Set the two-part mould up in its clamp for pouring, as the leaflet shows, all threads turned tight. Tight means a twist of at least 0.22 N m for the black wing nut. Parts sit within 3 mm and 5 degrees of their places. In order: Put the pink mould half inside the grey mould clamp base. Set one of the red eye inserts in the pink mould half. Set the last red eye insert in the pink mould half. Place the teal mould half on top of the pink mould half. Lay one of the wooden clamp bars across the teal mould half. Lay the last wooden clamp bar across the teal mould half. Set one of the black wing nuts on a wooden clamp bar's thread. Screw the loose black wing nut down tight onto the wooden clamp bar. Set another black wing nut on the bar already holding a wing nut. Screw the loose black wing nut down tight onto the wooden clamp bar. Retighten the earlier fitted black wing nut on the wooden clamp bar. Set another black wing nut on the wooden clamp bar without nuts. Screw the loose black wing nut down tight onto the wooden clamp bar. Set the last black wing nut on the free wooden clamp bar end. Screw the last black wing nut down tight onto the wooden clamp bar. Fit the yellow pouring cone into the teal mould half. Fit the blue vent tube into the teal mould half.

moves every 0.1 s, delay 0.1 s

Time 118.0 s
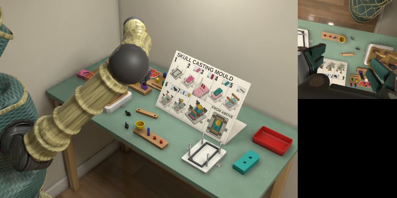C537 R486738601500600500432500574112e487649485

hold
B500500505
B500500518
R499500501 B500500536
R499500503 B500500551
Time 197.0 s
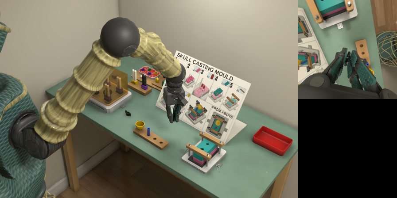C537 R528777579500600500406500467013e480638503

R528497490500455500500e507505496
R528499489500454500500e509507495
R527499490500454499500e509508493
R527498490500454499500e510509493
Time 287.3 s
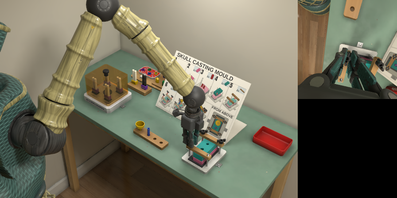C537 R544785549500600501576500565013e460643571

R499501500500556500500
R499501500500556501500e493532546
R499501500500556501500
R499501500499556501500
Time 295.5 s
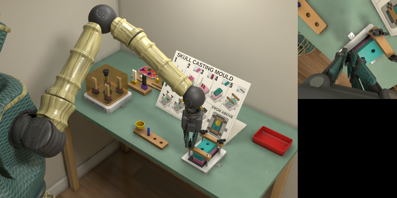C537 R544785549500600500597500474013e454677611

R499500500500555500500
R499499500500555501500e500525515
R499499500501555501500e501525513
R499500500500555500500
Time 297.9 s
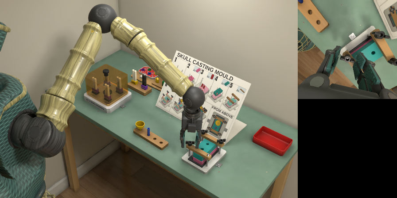C537 R544786549500600500600500501046e455672608

R500499500500442499500e504470472
R500498500500440499500
R499499500500440500500
R499499500500440500500e507469460
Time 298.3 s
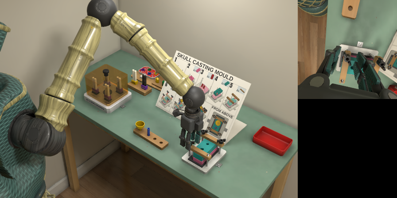C537 R544786549500600500565500576046e456659596

R500499500500440500500
R500500500499440499500
R500499500500440499500e509474453
R499499500500440500500
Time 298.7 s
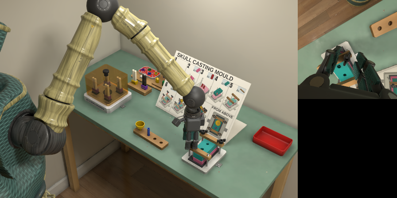C537 R544786549500600500481500598046e460646577

R499499500499440500500
R500500500500440500500
R500499500500440500500e513486448
R500499500500440499500
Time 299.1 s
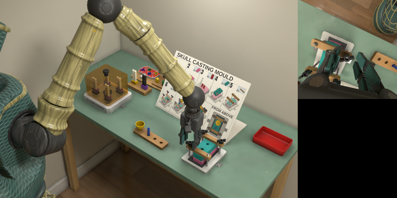C537 R544786549500600500411500546046e465637555

R499499500500440499500e512492451
R499500500500440500500
R499500500499440500500
R500500500500440500500
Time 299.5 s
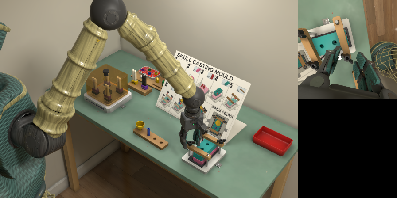C537 R544786549500600500409500459046e470634534

R500499500500440500500e514504450
R500499500500441500460
R499500500500456499460
R499500500500480499460
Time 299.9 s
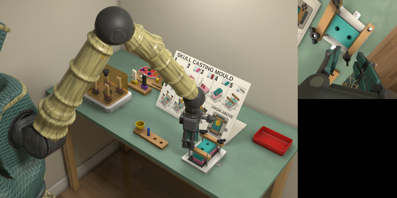C537 R544786549500600500475500403046e476635512

R499499500500495500468
hold
hold
hold
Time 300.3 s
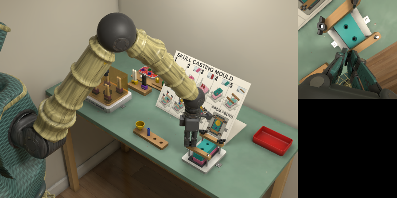C537 R544786549500600500494500400013e477636507

R499499500500516500500
R499499500500539500500
R499499500500554500500e486493549
R499499500500558500500
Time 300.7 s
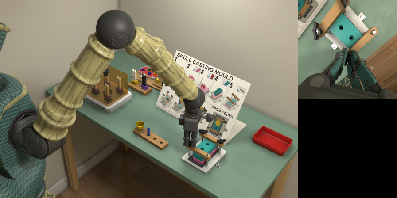C537 R544786549500600501468501405013e476635513

R499499500499559501500
R499499500500559501500e486501554
R499499501500558500500
R499499501499558500500
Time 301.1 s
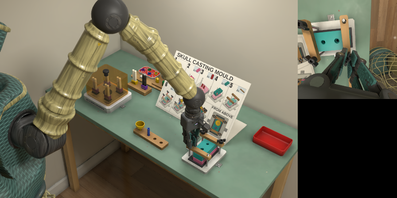C537 R544786549500600501407500464013e470634534

R499499501499558501500
R499499501499558501500e486513555
R499499501500558501500
R499499501500558500500e488520555
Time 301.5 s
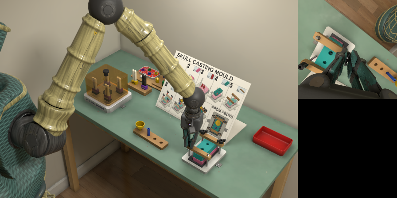C537 R544786549500600500412500547013e464637556

R499500501500558501500
R499500501499558501500
R499500501500558501500e489529550
R499500501500558500500
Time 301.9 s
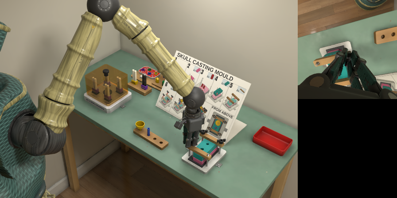C537 R544786549500600500479500598013e460646577

R499500501499558501500
R499500501500558501500e494533541
R499500501500558501500
R499500501500558500500e495534534
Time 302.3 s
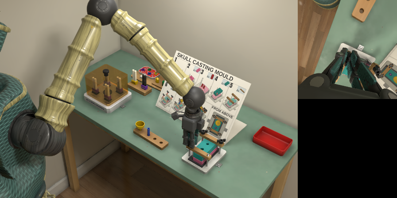C537 R544786549500600500561500579013e456659596

R499500501500558500500
R499500501500557501500e497531527
R499500501500556501500
R499500501500555501500e498529521
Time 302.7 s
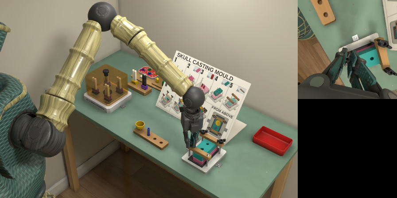C537 R544786549500600500600500506013e455673609

R499500501500555501500
R499500501500554500500e499527516
R499500500500553500500e500526515
R499500500500553500500e500525513
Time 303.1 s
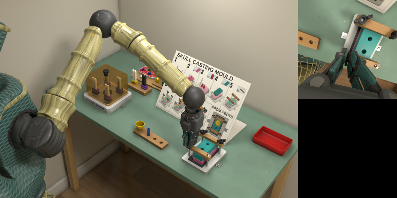C537 R544786549500600500573500431013e454684617

R499500500500550501500
R499500500500531500500e501513505
R499500500500511500500
hold
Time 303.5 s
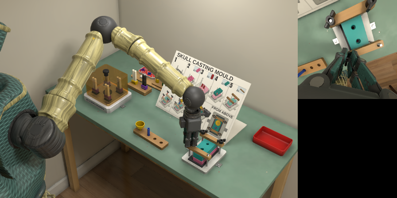C537 R544786548500600500515500401013e454693621

hold
R499500500500500500533
hold
R499500499
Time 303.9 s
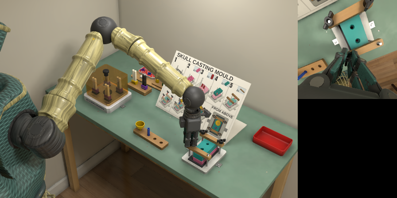C537 R544786549500600500513500401019e454693621

hold
R499500499500496500500
R500500500500477500500e501491495
R500499500500457500500
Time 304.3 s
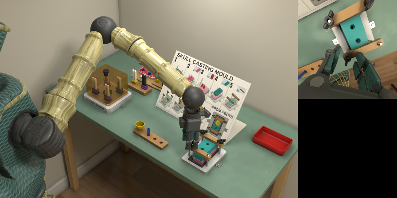C537 R544786549500600500516500401046e454693621

R500499499500447500500e501477488
R499499500500445500500
R499499501500445500500e501476485
R499499500500445500500
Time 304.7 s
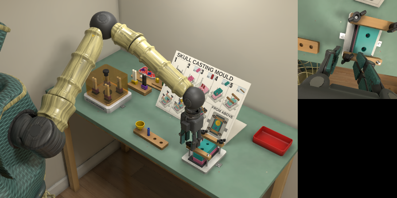C537 R544786549500600500576500436046e454684616

R500499499500445499500e502474482
R500499500500445499500
R499499500499445500500e502473478
R499499500499444500500
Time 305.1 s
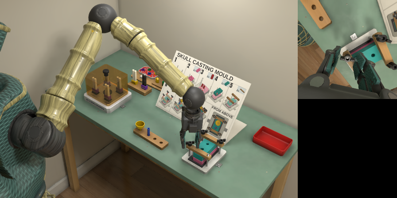C537 R544786548500600500599500512046e455672608

R500499500500443499500e504470472
R500499500500442500500
R499499500500440500500e506469464
R500499501500440500500
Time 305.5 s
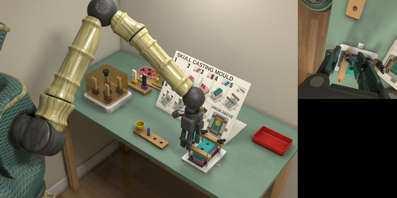C537 R544786549500600500557500582046e457659596

R500499500500440499500
R500499500500440499500e509471454
R499499500500440500500
R499499500499440500500
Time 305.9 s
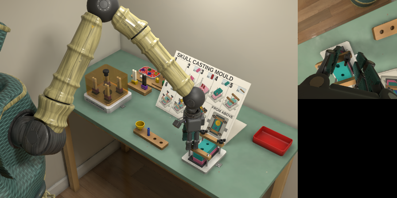C537 R544786549500600500471500596046e460646577

R499499500500440499500e510480450
R499499500500440499500
R499499500500440500500
R500500500499440500500
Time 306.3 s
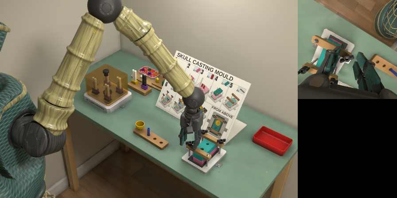C537 R544786549500600500407500537046e464637555

R500500500500440500500e513493451
R500499500500440500500
R500499500500441499500
R499500500500440499500
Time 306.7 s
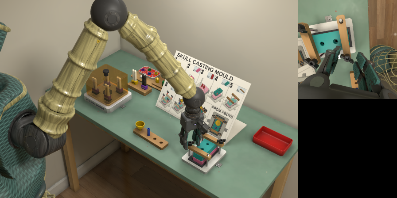C537 R544786549500600500413500450046e470634533

R499500499499440500500e514504452
R500499500499441500500
R500499501500446500460e514509455
R499500500500467500460
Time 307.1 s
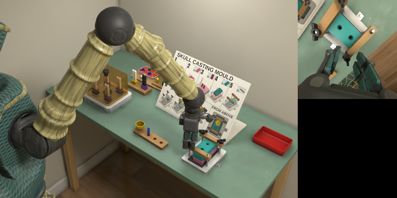C537 R544786549500600500485500401046e476635512

R499500500500489500460
hold
hold
hold
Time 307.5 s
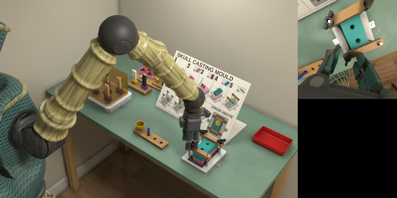C537 R544786549500600500514500401046e478637505

R500500500500500500460
hold
R499500500500506500500
R499500501500527500500
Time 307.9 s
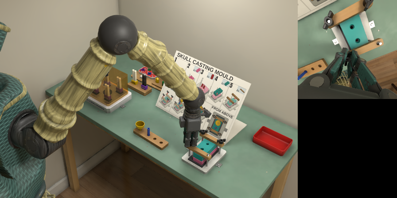C537 R544786549500600500514500401013e478637505

R499500501500548500500
R499500500500558500500e485492549
R499500500500560500500
R499500501500560500500e485497554
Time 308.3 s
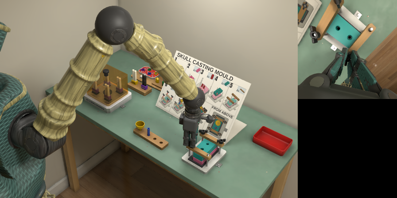C537 R544786549500600500457500410013e474634518

R499500501500560500500
R499500501499559501500
R499500501499559501500e486507556
R499500501499559501500
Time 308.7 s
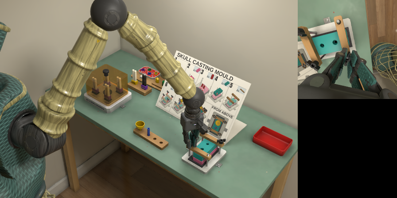C537 R544786549500600501403500477013e469634539

R499500501499559500500e486514556
R499500501500559500500e486517556
R499500501500559500500
R499500501500560501500
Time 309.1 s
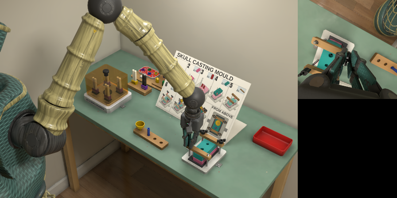C537 R544786549500600501420500560013e463639561

R499500501500559501500e489527554
R499500501499559501500
R499500501499559501500
R499500500500559501500e493533544
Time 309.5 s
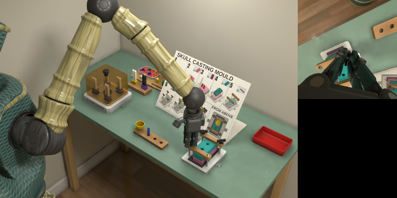C537 R544786549500600501496499600013e459650583

R499500501500559500500
R499500501499558501500e494534538
R499501500500557501500
R499501500500557500500e496532529
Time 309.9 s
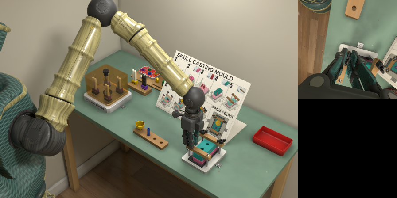C537 R544786549500600500574500567013e456663600

R499501500500556500500e496533528
R499501501500555501500
R499501500500555501500e499529520
R499501500500554501500
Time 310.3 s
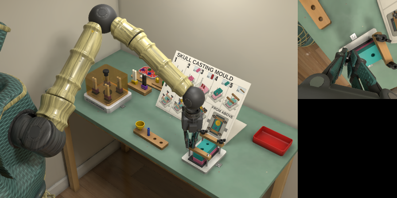C537 R544786548500600500600500490013e455676611

R499501500500554501500e499528517
R499501500500554500500
R499501500500554501500e500526514
R499501500500546501500
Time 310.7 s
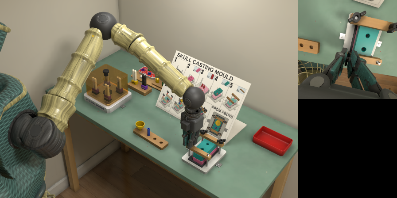C537 R544786548500600500562500421013e454687618

R499501500500525500500
hold
hold
R499501500500500501533
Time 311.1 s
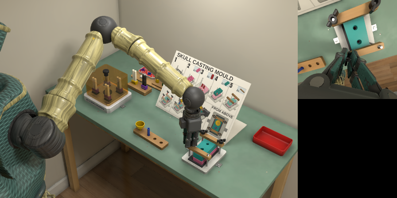C537 R544786548501600500524500403013e454692621

hold
hold
hold
R500499499500498500500
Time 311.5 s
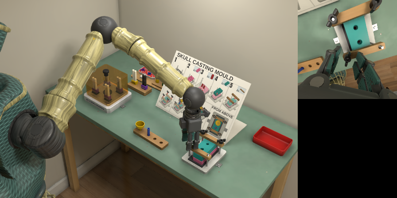C537 R544786549500600500524500403046e454692621

R500499500500481499500e499494498
R500499500500460499500
R499499500500448500500e500478489
R499499500500446500500
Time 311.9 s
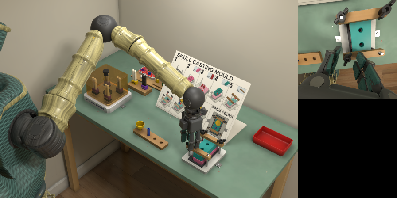C537 R544786549500600500550500414046e454689619

R500500500499445500500e501476485
R500499500499445499500e501475484
R499499500500445499500e501474482
R499499500500445500500
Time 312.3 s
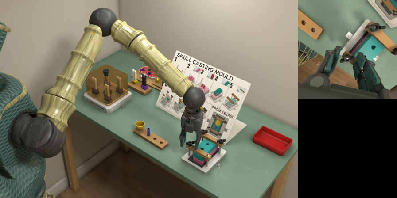C537 R544786549500600500597500477046e455679613

R499499500500445500500e503472477
R500499500500444500500
R499499500500443500500e504471472
R500499500500442499500
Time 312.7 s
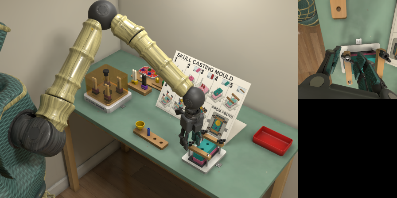C537 R544786549500600500583500556046e456666602

R500499500499441499500e505469465
R499499500499440500500
R499499501500443500460e507471460
R500499500500462500460
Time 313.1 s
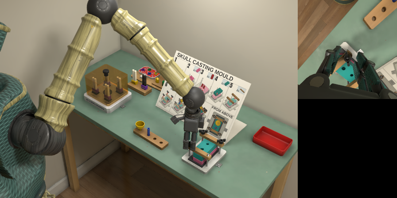C537 R544786549500600500510500600046e458653587

R500499500500485500460
hold
hold
hold
